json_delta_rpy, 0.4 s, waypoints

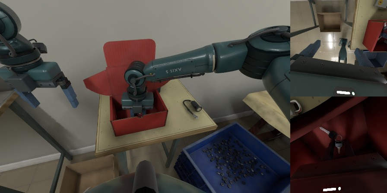R 419 28 15, 0 1 -100, 1 -100 -1, 32. L 359 271 159, 0 0 -100, 0 -100 0, 110. Base. Head 0 41. Camera 114 0 400, 75 0 -66, 0 -100 0

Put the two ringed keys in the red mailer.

{"right": {"position": {"x": 0.0, "y": 0.0, "z": 14.0}}, "left": {"position": {"x": -0.5, "y": 0.2, "z": 0.6}}, "base": {"forward": -0.2, "left": -0.1, "turn_left": 0.0}, "head": {"pan": -0.2, "tilt": 0.0}}
